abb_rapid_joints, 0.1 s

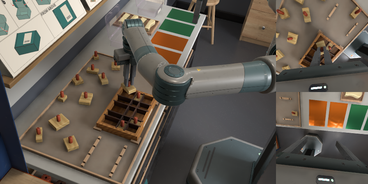R joints 106 45 -84 122 -72 98 -101, 482 -202 261, 0 0 -100, 0 -100 0, 128. L joints 93 46 -94 98 92 -88 9, 629 280 120, 0 0 -100, -67 -74 0, 14. Torso joints 637. Base. Camera 251 1202 953, 25 -70 -66, -91 -40 8
T_ROB_R: MoveAbsJ [105.7,45.4,-84.2,122.1,-71.6,98.2,-101.4], vmax, fine, tool0;
T_ROB_R: g_MoveTo 128.0;
T_ROB_L: MoveAbsJ [93.4,46.1,-93.7,98.1,92.1,-88.1,9.5], vmax, fine, tool0;
T_ROB_L: g_MoveTo 13.6;
Set_torso [637.2];
Set_base [0.0,0.0,0.0];

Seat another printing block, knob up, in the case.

T_ROB_R: MoveAbsJ [105.3,45.4,-84.4,122.3,-72.0,97.9,-101.3], vmax, fine, tool0;
T_ROB_L: MoveAbsJ [93.5,52.0,-94.5,96.4,91.8,-88.2,14.9], vmax, fine, tool0;
T_ROB_L: g_MoveTo 0.5;
Set_torso [641.3];
